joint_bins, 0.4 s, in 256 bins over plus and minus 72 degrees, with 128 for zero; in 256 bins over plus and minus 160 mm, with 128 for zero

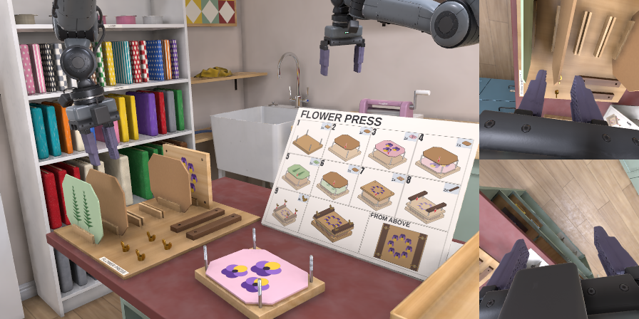R joints 43 -6 -12 68 0 -102 14, 662 -126 1200, 16 -3 -99, -2 -100 3, 94. L joints 68 60 -95 57 -65 11 -63, 477 546 1055, 0 -13 -99, 48 -87 11, 36. Torso joints 772. Base. Camera -509 491 1286, 94 -24 -26, -26 -96 -4

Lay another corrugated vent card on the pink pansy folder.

128 128 128 128 128 128 128 255 129 117 125 113 130 122 128 97 128 128 128 128
